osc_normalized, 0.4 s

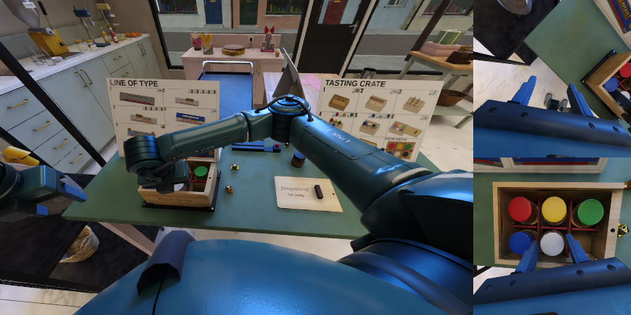R 430 59 70, 34 -5 -94, -13 -99 0, 53. L 397 292 148, 31 6 -95, 17 -99 0, 62. Base. Head -19 46. Camera 106 -26 476, 66 -23 -72, -32 -95 0

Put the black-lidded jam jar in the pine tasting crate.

[-0.005, 0.002, 0.037, 0.000, 0.000, 0.000, 0.13, 0.000, 0.000, 0.000, 0.000, 0.000, 0.000, -0.12, 0.000, 0.000, 0.000, 0.000, 0.000]
